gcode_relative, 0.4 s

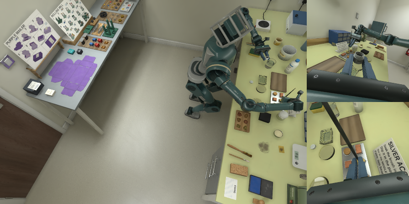R 593 -195 884, 1 69 -72, 100 -1 0, 5. L 401 85 975, 43 -90 -6, -90 -43 0, 24. Base. Camera -57 -1132 2184, -22 42 -88, 94 32 -8

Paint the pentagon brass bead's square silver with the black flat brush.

T1 G91 G1 X11.1 Y-0.1 Z1.1 A0.0 B0.0 C0.0 S0.5
T2 G91 G1 X0.0 Y0.0 Z0.0 A0.0 B0.0 C0.0 S0.1
